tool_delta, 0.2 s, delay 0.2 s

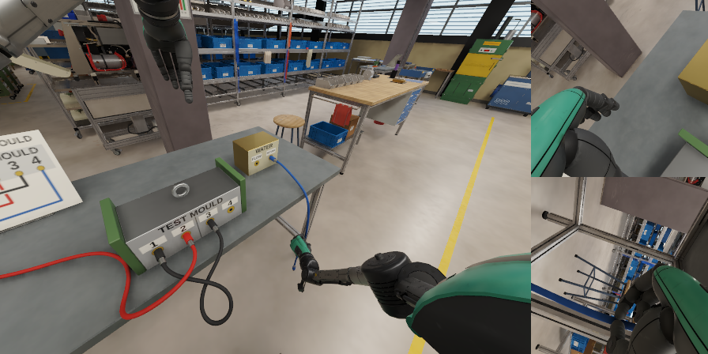R 217 760 480, 55 40 74, -80 -1 60, 0, tips 17 35 108, 19 52 109, 7 45 63, -10 43 56, -22 42 51. L -175 104 443, 0 100 0, 35 0 -94, 96, tips 15 12 123, 21 -106 124, 4 -106 125, -13 -107 122, -28 -104 102. Base. Camera 1313, 3 62 78, 100 -4 0

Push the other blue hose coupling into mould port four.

Rt504525482i506478481m500500501r500500500l501499501 L500500500
